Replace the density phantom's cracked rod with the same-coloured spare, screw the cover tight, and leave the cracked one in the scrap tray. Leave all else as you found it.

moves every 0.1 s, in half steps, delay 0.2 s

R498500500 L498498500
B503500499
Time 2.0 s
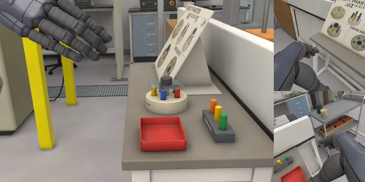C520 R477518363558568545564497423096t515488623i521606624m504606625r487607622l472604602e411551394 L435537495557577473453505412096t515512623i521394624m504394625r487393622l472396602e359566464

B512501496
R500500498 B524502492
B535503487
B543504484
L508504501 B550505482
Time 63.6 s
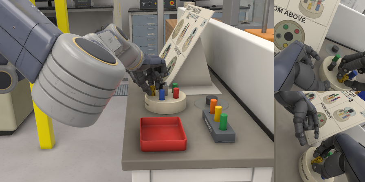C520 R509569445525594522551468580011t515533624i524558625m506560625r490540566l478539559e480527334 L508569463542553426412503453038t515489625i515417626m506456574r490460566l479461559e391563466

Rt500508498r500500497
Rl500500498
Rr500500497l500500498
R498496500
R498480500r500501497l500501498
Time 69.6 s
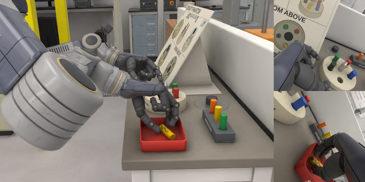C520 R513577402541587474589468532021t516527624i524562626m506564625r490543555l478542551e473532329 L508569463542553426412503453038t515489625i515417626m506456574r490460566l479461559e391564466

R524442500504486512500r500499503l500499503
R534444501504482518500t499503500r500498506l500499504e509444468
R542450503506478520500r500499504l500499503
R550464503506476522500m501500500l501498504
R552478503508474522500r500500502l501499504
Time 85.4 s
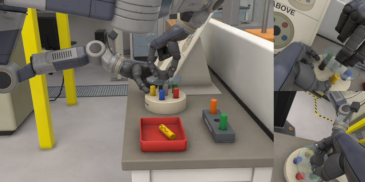C520 R517557445500600500410500543025t515527624i524567625m506568625r490543556l478542551e498506377 L513572455543551425412503452038t518490625i515417626m506456574r490460566l479461559e392564468

R504502502
Rt502524492 Lt480500497
hold
Li498497499
hold
hold
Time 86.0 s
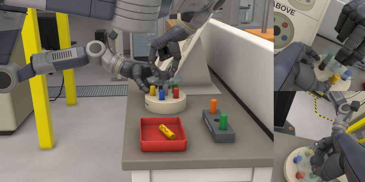C520 R518558445500600500410500543026t515527624i523567625m506568625r490543556l478542551e498506378 L513572455543551425412503452039t518490624i515417625m506456574r490460566l479461559e392564468

R502500500 Lt480500498i498497500
R504502496
R504504496
R502508498
R502508500
R500508500
hold
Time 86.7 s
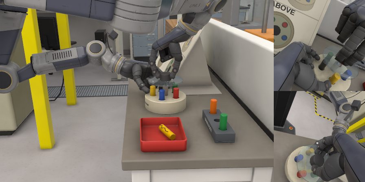C520 R519559444500600500410500543026t515527624i523567625m506568625r490543556l478542551e498506378 L513572455542551425412503452038t518490624i515417625m506456574r490460566l479461559e393564468

Lt480500498
hold
hold
R500504502
R500508500e502494500 Li497497500
R500508500e500496498
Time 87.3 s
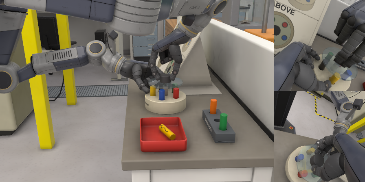C520 R519560444500600500410500543026t515527624i523567625m506568625r490543556l478542551e498507378 L513572455542551425412503452038t518490624i515417625m506456574r490460566l479461559e393564468

R500504502502506500500
R500504500500542500500
R500504500500580500500t502524492i499489496m500488495
R500504498500598500500e486528390
R500504498500602500500
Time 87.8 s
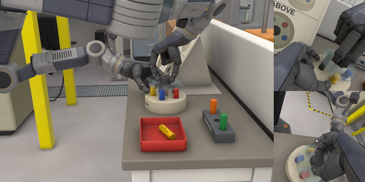C520 R519561444500600499421501561026t515527624i523567625m506568625r490543556l478542551e498508373 L513572455543551425412503452038t518490625i515417625m506456574r490460566l479461559e393564468

R498504500500600500500t502526491m499486495e478508408 Lt481501498
R498504500502596500500t503529489i498487496m499484494
R498502500502588500500
R498502500500580500500t504529489
R498502500500578502500
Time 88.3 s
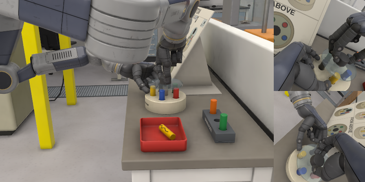C520 R518561444500600500499500600025t514528624i524567624m506569625r490543556l478542551e494512348 L513572455543551425412503452038t518489625i515417625m506456574r490460566l479461559e393564468

R498504500500578502500e500498498
R498504500500578500500t504527490
R498502500500584500500 Lt481501497
R498502500500594500500t504526491i497488497m500485494
R498502502500600500500e515516578
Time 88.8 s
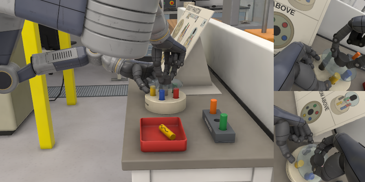C520 R518561445500600500566500575025t515528624i525567625m506569625r490543556l478542551e494510345 L513572455542551425412503452038t518490625i515417625m506456574r490460566l479461559e393564468

R498502502500604500500
R498502502498604500500t503524491e510512604
R498502502498602502500
R498502502498602502500e494514606 Lt482500498
R498502502500604500500 L496526498
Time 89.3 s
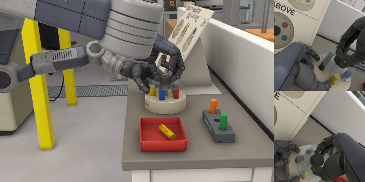C520 R518561445500600501600500492025t516528624i524568625m506569625r490543556l478542551e496514366 L513572455543551425412503452039t518490624i515417625m506456574r490460566l479461559e392564468

R498504502498602500500e494476592 Lt482499499
R498504502498602502500e503428582 Li498496500
R498502502500580502500t501525492i498486496e503428562
R498500502500540500500
hold
